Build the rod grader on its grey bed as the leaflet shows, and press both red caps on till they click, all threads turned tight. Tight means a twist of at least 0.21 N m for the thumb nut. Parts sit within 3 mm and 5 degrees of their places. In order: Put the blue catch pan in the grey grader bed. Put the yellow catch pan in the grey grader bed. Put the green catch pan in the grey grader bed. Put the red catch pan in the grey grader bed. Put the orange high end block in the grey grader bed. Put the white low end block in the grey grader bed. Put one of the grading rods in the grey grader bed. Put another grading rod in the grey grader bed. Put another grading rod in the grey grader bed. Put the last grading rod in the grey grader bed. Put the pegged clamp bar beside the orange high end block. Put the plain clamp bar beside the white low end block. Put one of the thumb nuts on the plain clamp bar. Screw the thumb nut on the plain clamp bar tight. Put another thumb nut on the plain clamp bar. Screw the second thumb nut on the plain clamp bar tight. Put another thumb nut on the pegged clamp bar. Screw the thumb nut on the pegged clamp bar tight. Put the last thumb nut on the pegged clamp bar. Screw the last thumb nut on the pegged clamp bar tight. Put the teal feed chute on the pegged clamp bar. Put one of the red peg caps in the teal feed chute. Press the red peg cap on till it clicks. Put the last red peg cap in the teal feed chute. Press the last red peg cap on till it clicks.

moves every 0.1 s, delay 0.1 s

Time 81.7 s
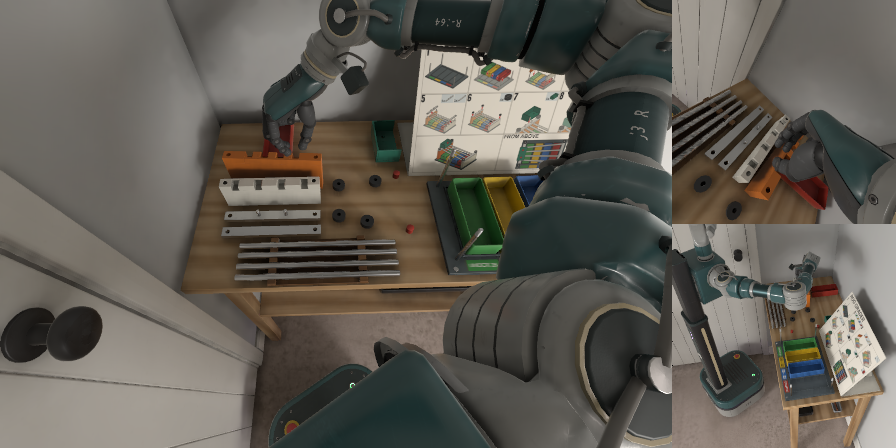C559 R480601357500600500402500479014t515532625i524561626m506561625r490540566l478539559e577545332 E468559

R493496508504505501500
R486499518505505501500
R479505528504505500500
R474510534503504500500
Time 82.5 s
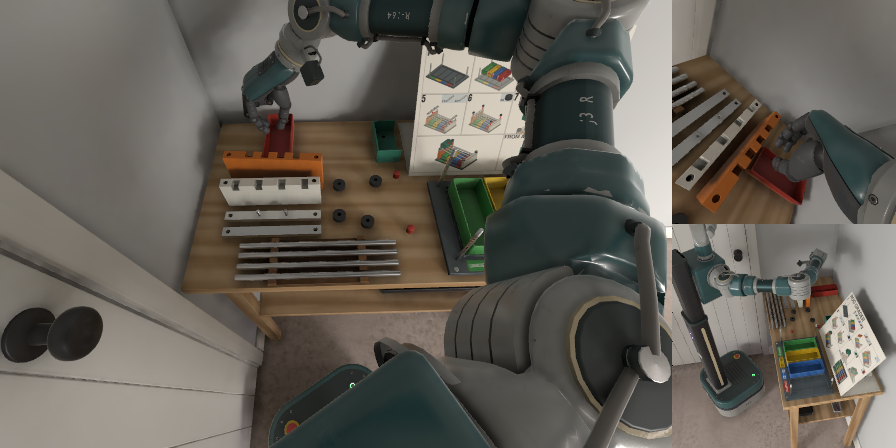C559 R464607380499600509400500490014t515532625i524561626m506561625r490540566l478539559e557546341 E468559

R479527533503502501500
R481529532503502501500
R486528525503503500500
R490526516503502500500
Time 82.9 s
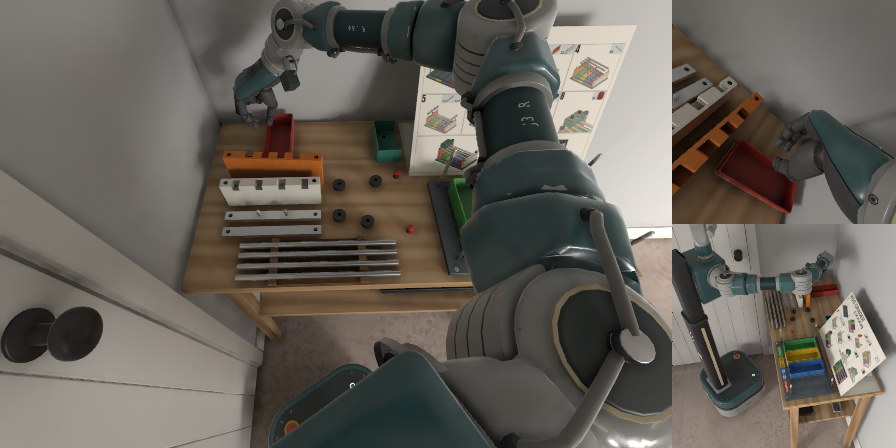C559 R456617393499599511400500493014t515532625i524561626m506561625r490540566l478539559e545552344 E468559

R495520508
R498513502501501501500
R500506499501501500500
hold
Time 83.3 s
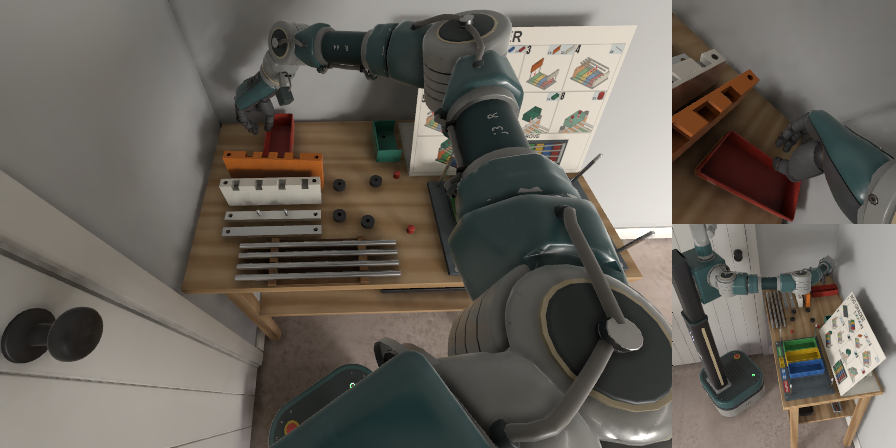C559 R454626398499599513400500496014t515532625i524561626m506561625r490540566l478539559e540558345 E468559

hold
hold
hold
R501502499
R503507499
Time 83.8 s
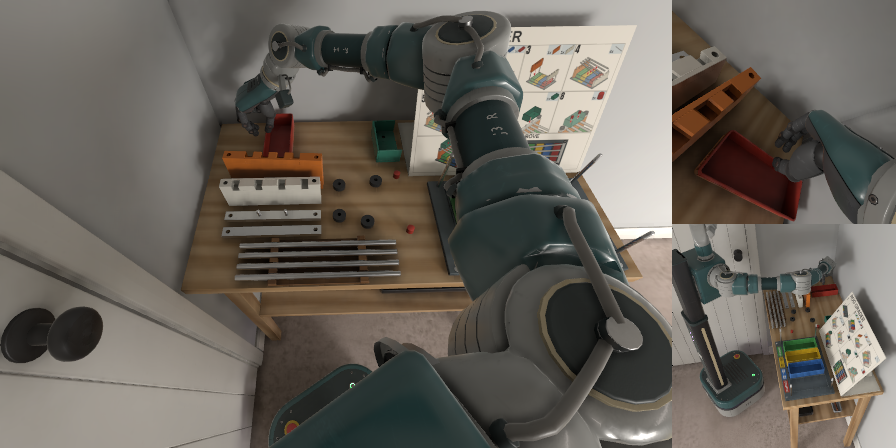C559 R454627398500599514400500496014t515532625i524561626m506561625r490540566l478539559e540558345 E468559

R503514499500501500500
R502518499
R501516499
R500511499501500500500
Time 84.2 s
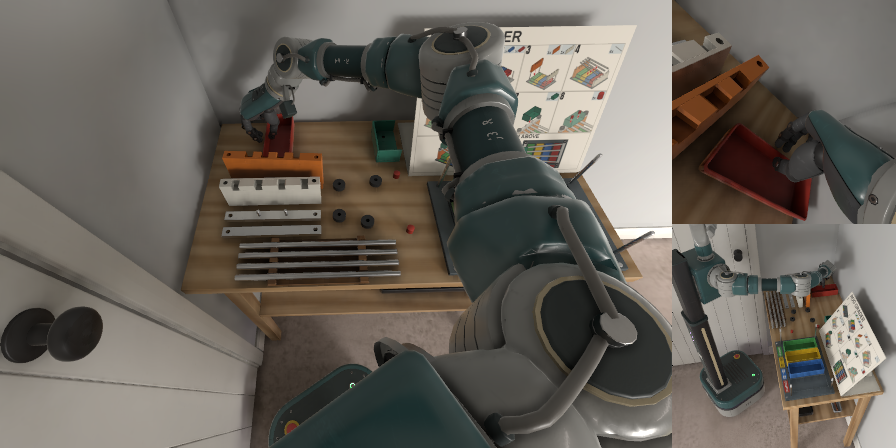C559 R455634398500599514400500497014t515532625i524561626m506561625r490540566l478539559e539562344 E468559

hold
R500501498
hold
Rt500506500i500493500m500495500
hold
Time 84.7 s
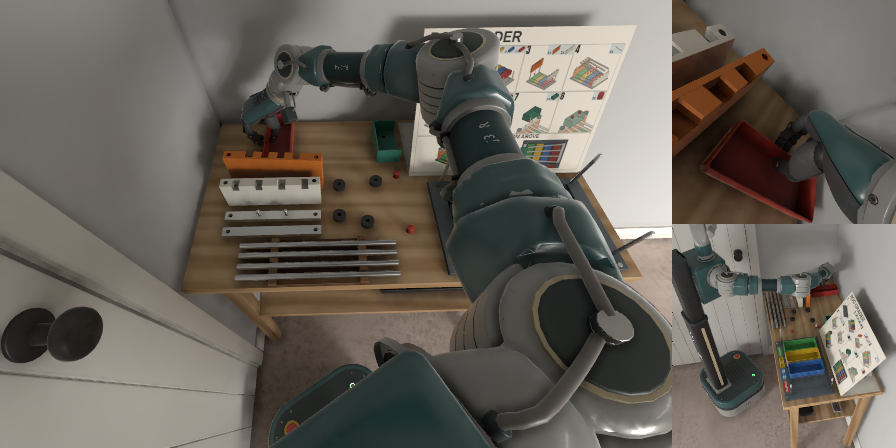C559 R455636398500599515400500497014t515532625i524561626m506561625r490540566l478539559e539562344 E468559

Rt500506500i500492499m500495500
Rt500506500i500494499m500495500
Rt500506500i500498500m500495500
Rt500504498i499497499m500499499
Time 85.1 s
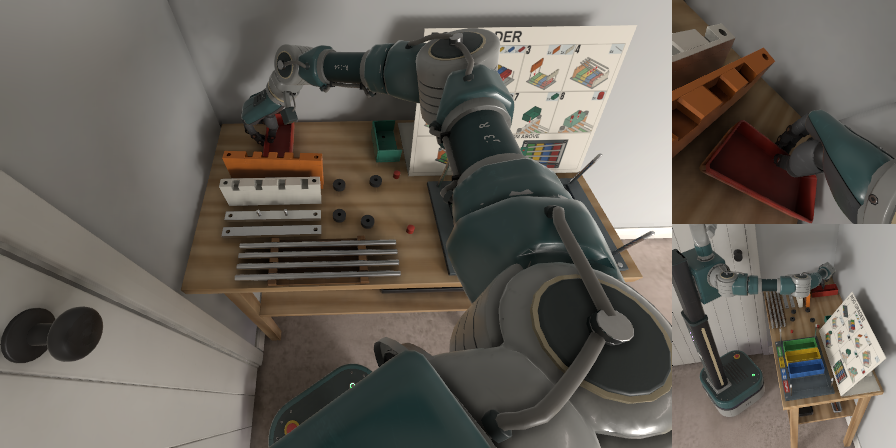C559 R455636398500599515400500497001t515538625i524554626m507554626r490540566l478539559e539562344 E468559

Rt501511496i498494498m499497498r500500498l501500499
Rt502517493i498491496m499494496r500500497l501500497
Rt502518493i498490496m499493496
Rt502518493i497489496m500492496r500500497
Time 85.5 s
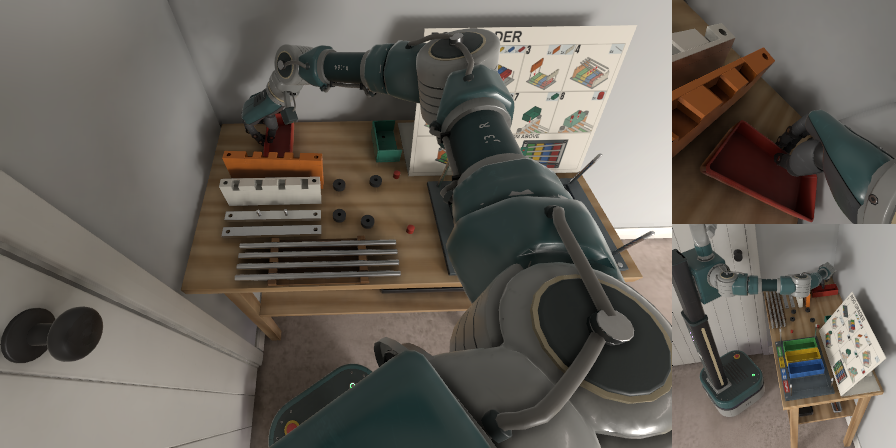C559 R455636398500599514400500497000t515540625i524553626m506554625r490540564l479540557e539562344 E468559

Ri497490496r500500497l500500498
R500498498l500500498
Rm499493497r500500497l500501498
hold
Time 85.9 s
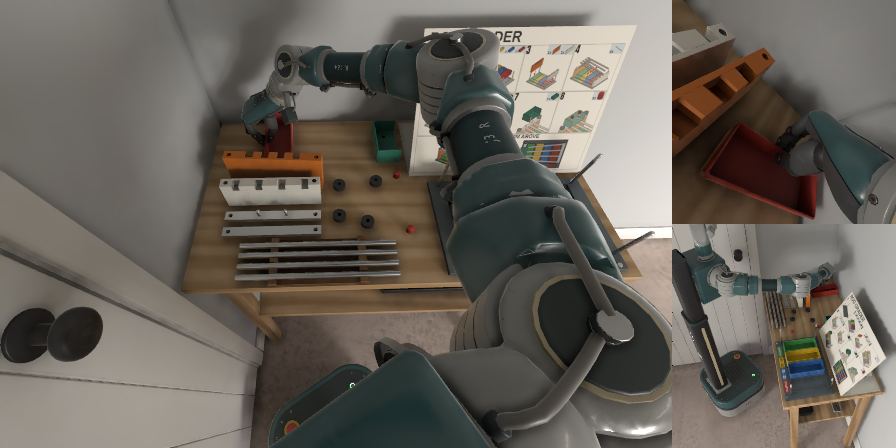C559 R455636398500599514400500497000t515540625i524552626m507554625r490540561l479540555e539562344 E468559

Rr500501497l500501498
hold
R500498498
R500493498r500501498l500501498
R500487498
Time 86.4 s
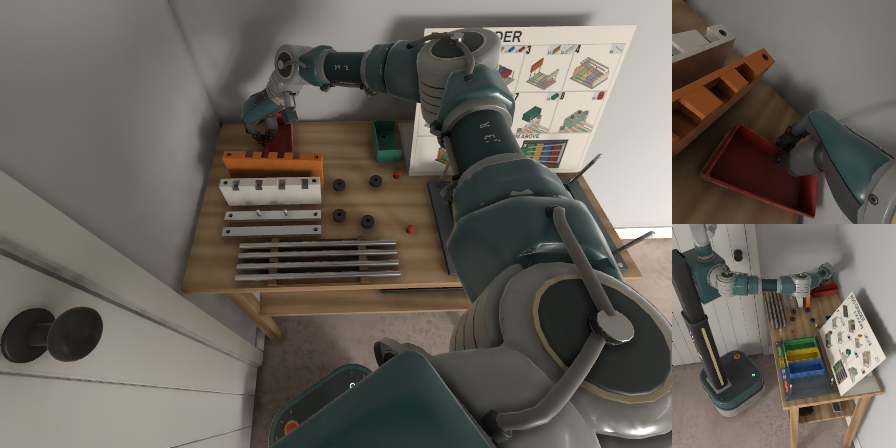C559 R455636398500599514400500497000t515540625i524552626m507554625r490541558l478541553e539562344 E468559

R499475498
R499464498r500502499e502479501
R500455499
R500451498
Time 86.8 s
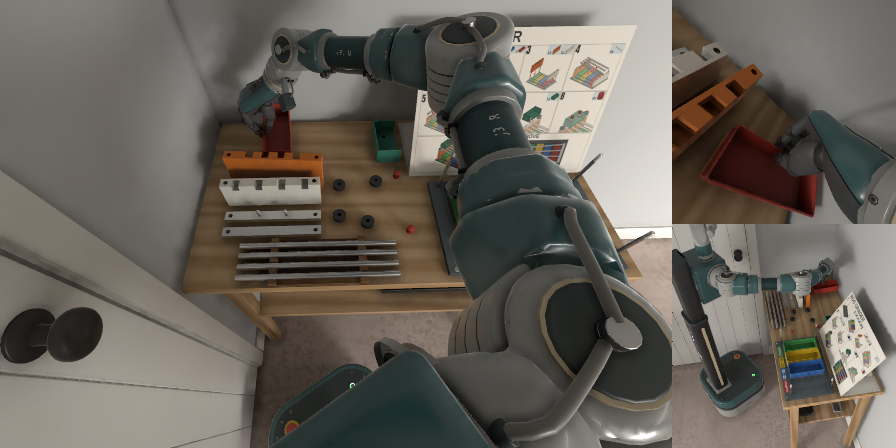C559 R455626398500599515400500497000t515540625i524552626m507554625r490542556l478542551e541556344 E468559

R500449497
R500449497
R500451496
R500453493
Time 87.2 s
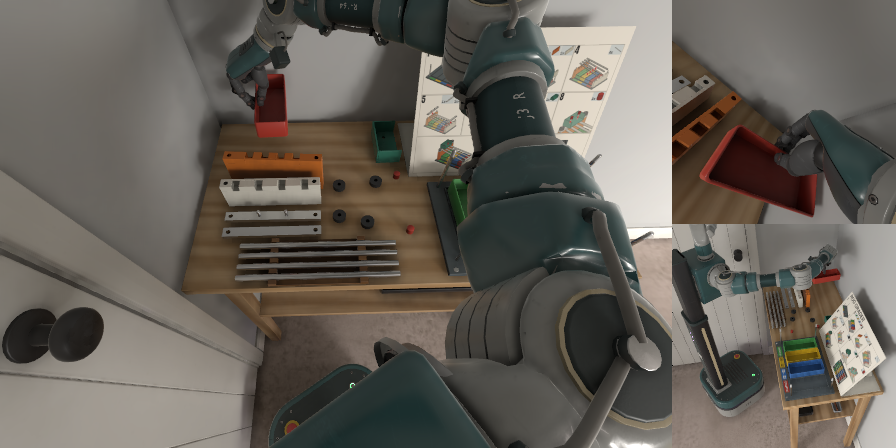C559 R455605397500599515400500497000t515540625i524552626m507554625r490543556l478542551e543546344 E468559

R500455485
R501459475
R501465465
R501473460
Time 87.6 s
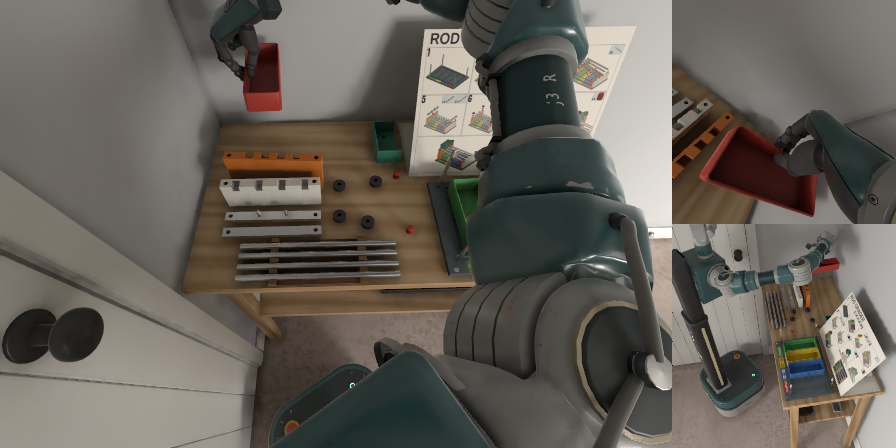C559 R455586391500599515400500497000t515540625i524552626m507554625r490543556l478542551e547537342 E468559

R500488460
R500502464
R500509476
R500509488
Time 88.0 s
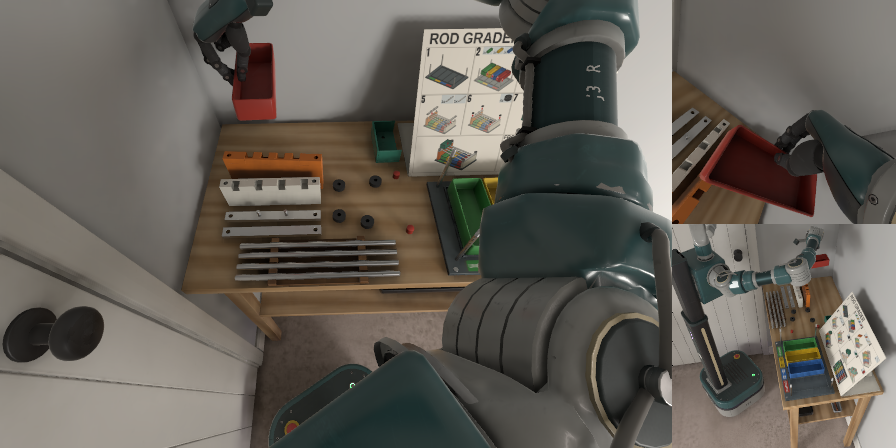C559 R456581374500599515400500497000t515540625i524552626m507554625r490543556l478542551e556532339 E468559

R500506495
hold
hold
hold
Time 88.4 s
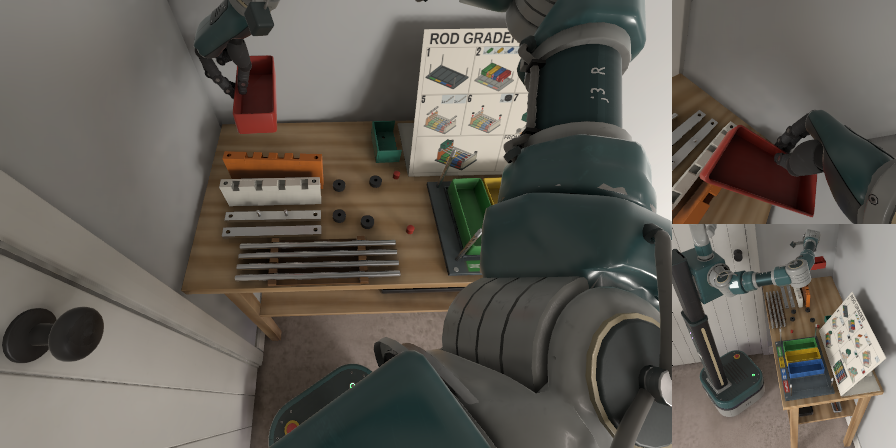C559 R456583373500599515400500497000t515540625i524552626m507554625r490543556l478542551e556533339 E468559

B499500496
B496499486
B492499472
B488499458
B485498446
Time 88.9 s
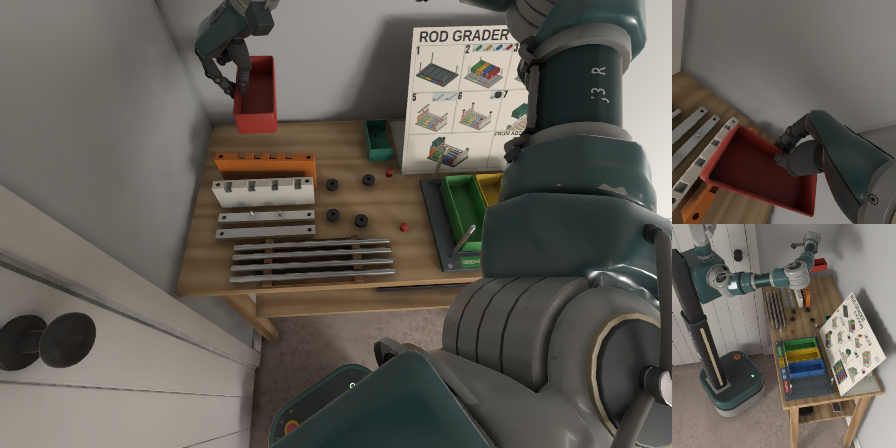C559 R456583373500599515400500497000t515540625i524552626m507554625r490543556l478542551e559533337 E468559

B483498437
B481498430
B480498427
B480498428
